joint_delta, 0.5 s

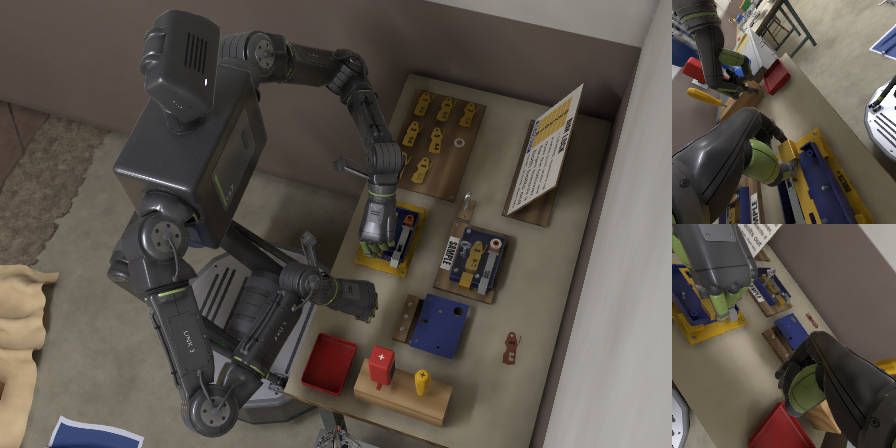R joints 50 49 -77 132 28 -73 59, 375 -105 91, 0 -1 -100, 91 41 -1, 0, tips 21 44 80, 18 47 124, 6 44 74, -10 40 66, -22 39 60. L joints 28 37 -48 117 62 -68 -38, 361 58 59, 15 -3 -99, 0 100 -3, 17, tips 15 -24 124, 15 -67 125, 6 -45 62, -10 -43 56, -22 -42 51. Torso joints 443. Base. Camera 669 -725 1755, -22 42 -88, 94 33 -7

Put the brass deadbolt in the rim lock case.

Rt500500500i500501501m500500500r500500500l500500500 L498495493498479497514485t501486497i502513497m500500500r500501500l501500499 B500500500
